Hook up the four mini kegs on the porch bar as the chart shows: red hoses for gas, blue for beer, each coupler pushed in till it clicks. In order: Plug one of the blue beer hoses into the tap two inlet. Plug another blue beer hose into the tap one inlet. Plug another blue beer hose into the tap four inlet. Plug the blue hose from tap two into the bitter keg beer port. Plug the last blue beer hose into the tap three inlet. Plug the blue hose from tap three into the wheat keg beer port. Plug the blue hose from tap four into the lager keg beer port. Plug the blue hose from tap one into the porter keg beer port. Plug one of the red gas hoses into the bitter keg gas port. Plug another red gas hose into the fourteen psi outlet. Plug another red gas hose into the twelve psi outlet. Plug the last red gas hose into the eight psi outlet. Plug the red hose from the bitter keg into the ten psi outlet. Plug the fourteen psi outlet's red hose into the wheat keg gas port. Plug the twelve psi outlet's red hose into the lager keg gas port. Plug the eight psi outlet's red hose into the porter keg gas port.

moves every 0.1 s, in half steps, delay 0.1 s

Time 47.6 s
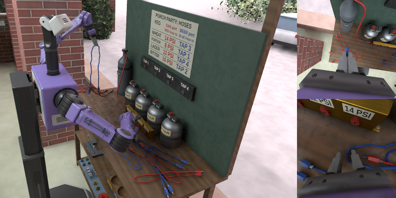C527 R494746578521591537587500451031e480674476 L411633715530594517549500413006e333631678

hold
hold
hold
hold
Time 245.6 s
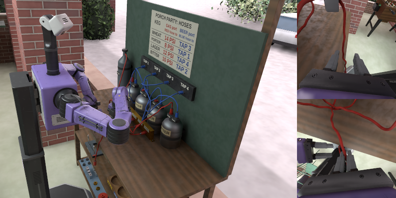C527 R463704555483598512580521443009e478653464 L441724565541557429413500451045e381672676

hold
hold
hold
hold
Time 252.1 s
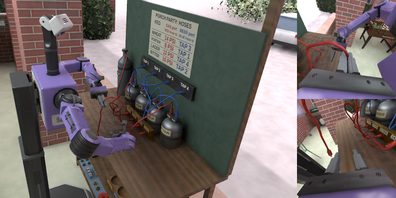C527 R465716547463537585592503539040e449652439 L451673553542542419411500454007e394657673

L545446514
L540456515497500497500
R497500500 L528470510
hold
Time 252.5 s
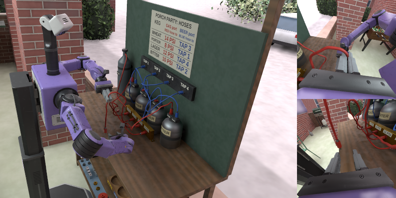C527 R463719548462534586591500541040e451653440 L458665555542539418411500454007e395654673

hold
hold
hold
hold
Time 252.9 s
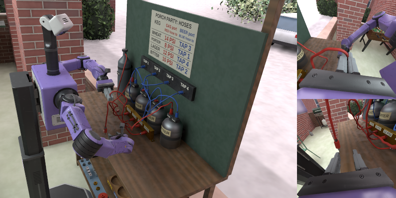C527 R463719548462534586591500541040e451653440 L459663555542539418411500454007e395653673

hold
hold
hold
hold
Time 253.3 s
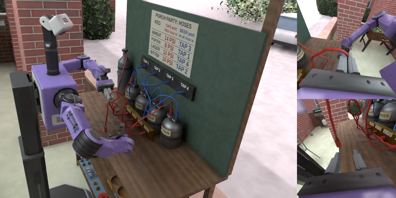C527 R463719548462534586591500541040e451653440 L459663555542539418411500454007e395653673

hold
hold
hold
hold
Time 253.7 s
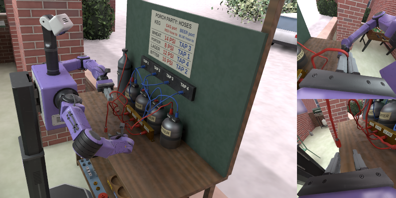C527 R463718548462534586591500541040e451653440 L459663555542539418411500454007e395653673

hold
hold
hold
hold
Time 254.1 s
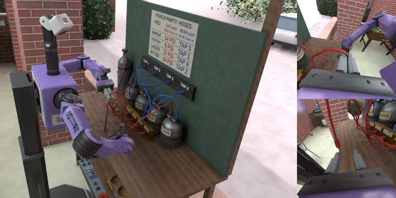C527 R463718548462534586591500541040e451653440 L459663555542539418411500454007e395653673

hold
hold
hold
hold
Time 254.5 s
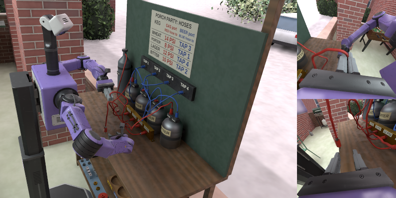C527 R463718548462534586591500541040e451653440 L459663555542539418411500454007e395653673

hold
hold
hold
hold
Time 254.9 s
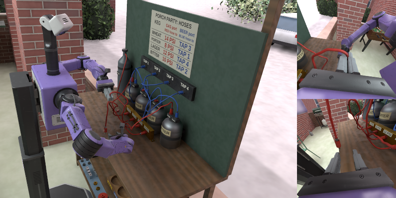C527 R463718548462534586591500541040e451653440 L459663555542539418411500454007e395653673

hold
hold
hold
hold
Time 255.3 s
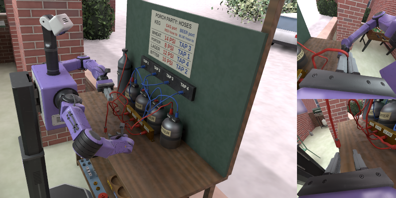C527 R463718548462534586591500541040e451653440 L459663555542539418411500454007e395653673

hold
hold
hold
R477484507499496501500
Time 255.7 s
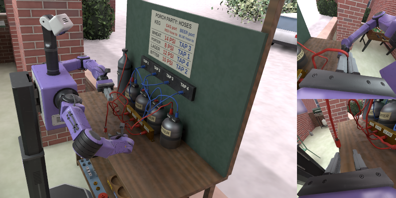C527 R463718548462534586591500541040e451653440 L459663555542539418411500454007e395653673

R454470514498494504497
R442468525497494505500
R444478531
R457494536497496503500
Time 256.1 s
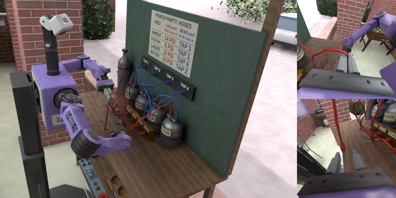C527 R457715550459535584590502543037e449652439 L459663555542539418411500454007e395653673

R467506541499498501497
R474514542
R476516543
R483512532
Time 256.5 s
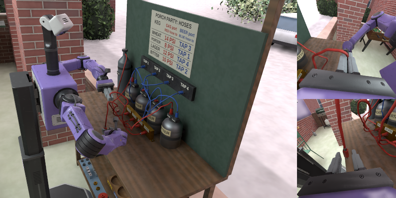C527 R452715556458535584590503544034e453653441 L459663555542539418411500454007e395653673

hold
hold
R499502501500500500466
hold
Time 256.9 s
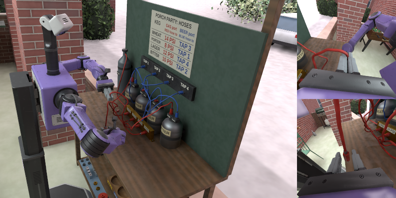C527 R450717560458535583590503544032e457654444 L459663555542539418411500454007e395653673

hold
hold
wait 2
L500500500500500500524
hold
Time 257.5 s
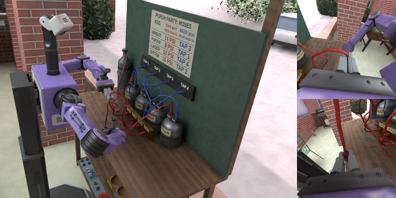C527 R450717560457535583590503544016e457654444 L459663555542539418411500454007e395653673

hold
hold
L494494514
L478484538
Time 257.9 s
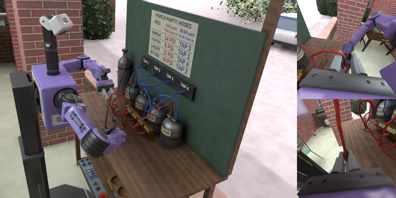C527 R450717560457535583590503544016e457654444 L459664555542539418411500454031e395653673

R510482505500504500500 L465474563
R527450519500510500500 L456468577
R546420531499518499500 L463474581498494504500
R560400540500524497500 L481488581495482515500
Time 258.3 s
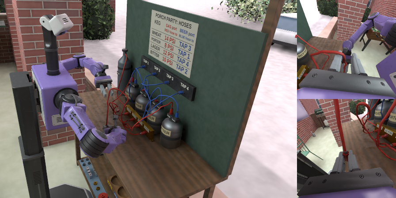C527 R452713561460535585591503542016e457654443 L454660564543539418411500454031e387653677

R570388548501530499500 L502508592494468529500
R576382555501534499500 L515524610492456539500
R583378563501538499500 L522536630490448546500
R587376570501542499500 L522546644490442549500
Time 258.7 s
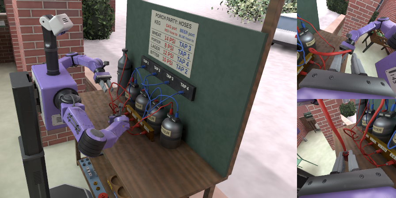C527 R463697568473536589596503528016e455653442 L454661579550543425421486440031e374652682

R588376572503544500500 L516556647490436552500
R588376572503546500500 L509564645491434551500
R585384571504546499500e560484546 L502568635494434548500
R581396573503548497500e566482556 L497570623493436544500
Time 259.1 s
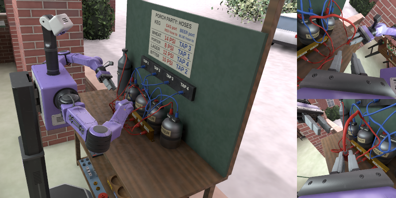C527 R477678579494537593600502505016e461651446 L457670601559554440452464420031e359650684

R578408575503550497500e571482565 L493570616495438539500
R578422581503556497500 L489572611495438539500
R579432588503562497500 L487574608495438539500
R582438598504570496500 L483578609495434539500
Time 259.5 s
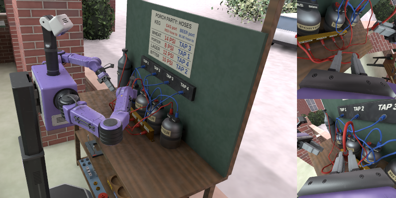C527 R488665591518537591598501480016e471648455 L456681619563566459489455411031e349650684

R586440608504578496500 L480584612493430541500
R587442615507582496500 L478588616495428542500
R584448615504582496500 L475592619493426544500
R580458608504576496500 L475594616492424545500
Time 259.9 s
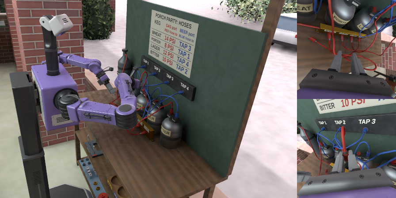C527 R502657608552536577583500444016e485643478 L453694637558578479532454417031e344651683

R579472598502568496500 L475596613492424545500
R579484585502556496500e495470660 L481596608492422545500
R578496575500546497500 L487596600493424546500e552518504
R568502558500532497500 L505596584493424546500e578522506
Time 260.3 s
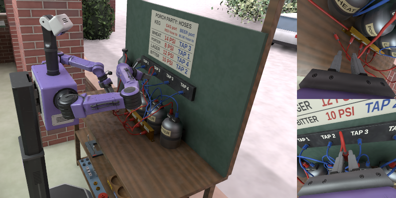C527 R514652623576534555559500419016e489635507 L449708654543590495572463441031e345652683

R545506535 L529592563495426545500e609528502
R523506517500510500500 L548590532496432541500
R510504505500504500500 L559584503498442534500
L552568486500456524500
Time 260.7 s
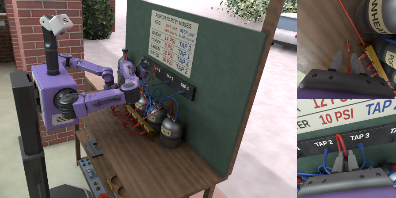C527 R521652629582533547550500413016e487634520 L452721664523597504593479471031e359655684

L534544483502474514500
hold
hold
hold
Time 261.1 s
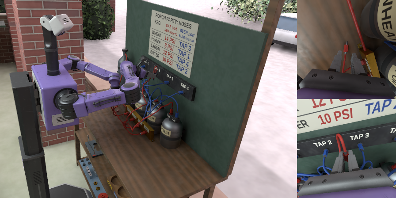C527 R521652629582534546549500413016e487634520 L458730662511599507599490490031e373659682

hold
hold
hold
R507528499500486500500 L504526510507498499500
R513554499500472500500 L505552520514496498500
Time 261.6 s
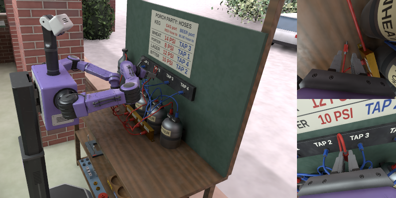C527 R521652629582534546549500413016e487634520 L458730662511599508599490490031e373659682

R517578498500460500500 L506568522517494498500
R519588497500456500500 L506568513516494499500
R514590495500458500500 L506558500
R512588492501464499500 L503548492
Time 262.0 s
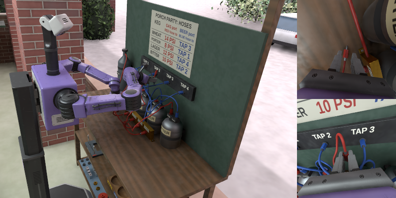C527 R524662629573534559563500422016e489642513 L459738665512598515599490492031e376662681

R512572484501474499500 L502532490
R516556473500482500500
R521540463
R524530457
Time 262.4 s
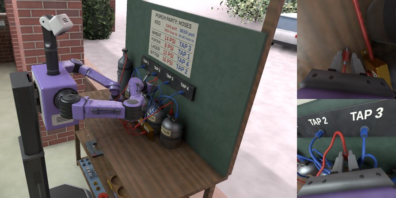C527 R526674627563533570575499434016e490650505 L460745664511598517599490492031e378664679

R519518467
hold
R508508488501502501500
L500500500500500500469
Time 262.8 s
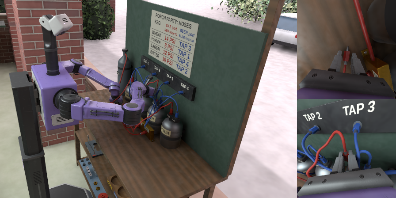C527 R528676622561533572576499436016e490652499 L460745664512598517599490492031e378664679

R504506496
hold
hold
hold
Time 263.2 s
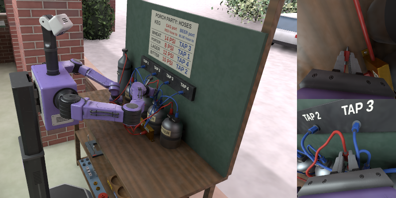C527 R528677622561533572576500435016e490652499 L460745664512598517599489492018e378664679

hold
hold
R504504496
hold
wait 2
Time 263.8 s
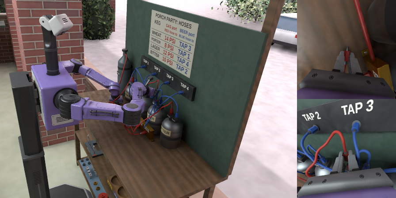C527 R528677622561533572576500435016e490652499 L460745664512598517599490492018e378664679

hold
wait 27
R506522495497502503500 L481470503489490494500
R509540495496502504500 L461438508478478487500
R507550496 L435410515464460478500
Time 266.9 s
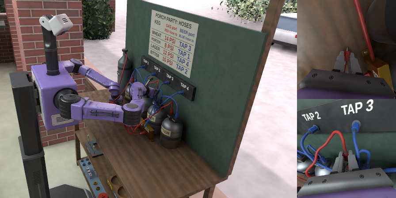C527 R528677622561533572576500435016e490652499 L459744664512598517599489493018e377664680

R504550496498502504500 L420394515455450473500
R503548495 L431378510449442470500
R505548493498504504500 L457362500445438469500
R507550496497504505500 L492346491444436467500
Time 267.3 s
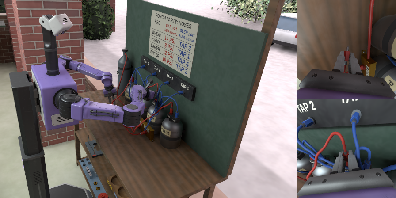C527 R529684622561535571576499435016e490655499 L448729666523597500595477520018e356659684

R510554496492504509500 L518334484444436467500
R510558496488502513500 L532326482442438466500
R510562499488502516500 L542324481442438466500
R507552499494502511500 L551330482442440466500
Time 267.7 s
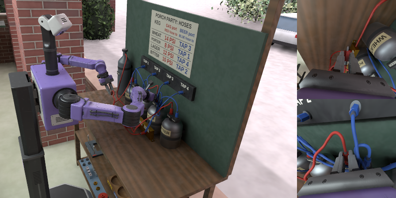C527 R529687622561538570576499435016e490655501 L448705664543589485577473557018e342653683

R506548497501502504500 L559342479444440467500
R504548496504502499500e497522497 L584372474448444469500e517500504
R510508502499500501500e500498497 L503528506508510506500e503502503
R511506503
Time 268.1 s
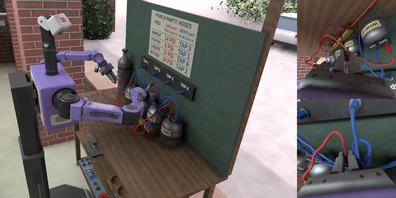C527 R529688622561537570576499435016e490656501 L455680661564573478549482585017e339650682

hold
hold
hold
hold
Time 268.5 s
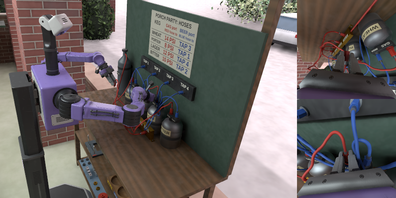C527 R529688622560539570576498435016e490655501 L452688663557579479560477577017e338651682

hold
hold
hold
hold
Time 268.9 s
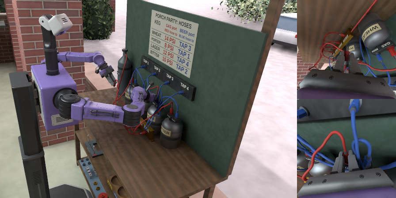C527 R529688622560540570576499435016e490655501 L452688663557580479561477576017e338651682

hold
hold
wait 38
R510498502507502499500
R508492500510502499500
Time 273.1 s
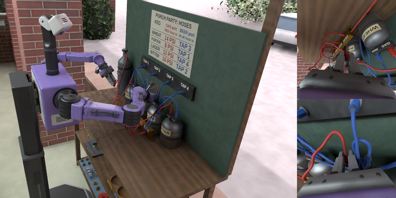C527 R529688622560540570576499435016e490655501 L452688663557580479561477576017e338651682

R508504500
R510518502506502500500
R508530503
R508536503504502499500
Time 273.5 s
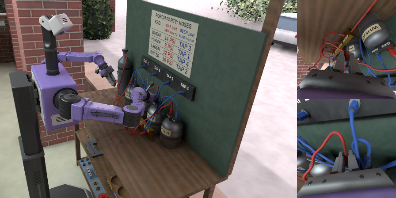C527 R529688622560537571576500435016e490656500 L452688663557580479561477576017e338651682

R508538503507502496500
R510538502507502496500
R510536502504502502500
R511536503497502508500
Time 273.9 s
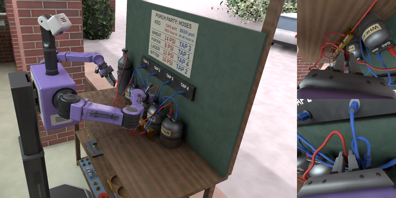C527 R529688622562532572576499435016e490658500 L452688662557580479561477576017e338651682

R512536505491502514500
R514536506489502515500
R514536506486502515500
R512536508486502515500
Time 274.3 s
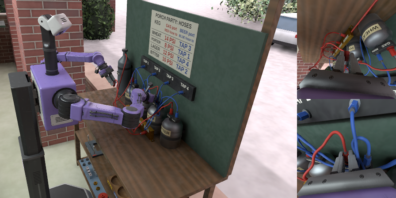C527 R529688622561535571576500435016e490657501 L452688662557580479560477576017e338651682

R512536508485502516500
R512536508486502515500
R512536505492502509500
R511534503500502503500
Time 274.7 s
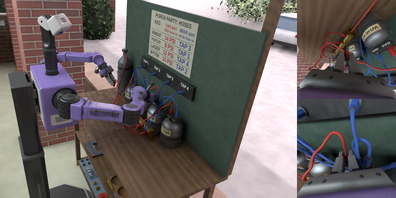C527 R529688622559542569576500435016e490654502 L452688662557580479560477576017e338651682

R510524502506502497500
R508512500509502495500
R508506500510500496500
R508500500509500498500
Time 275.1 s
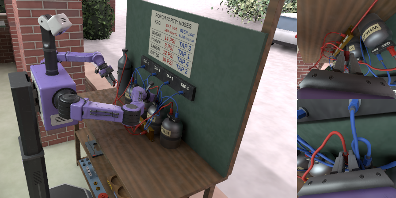C527 R529688622560540569576500435016e490655501 L452688662557580479560477576017e338651682

hold
R507500502
hold
hold
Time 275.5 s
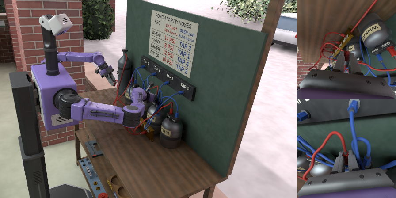C527 R529688622560537571576501435016e490656500 L452688663557580479561477576017e338651682

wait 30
R507504502
R508506503
R508518503500502500500
R510530505499502501500
R510540505
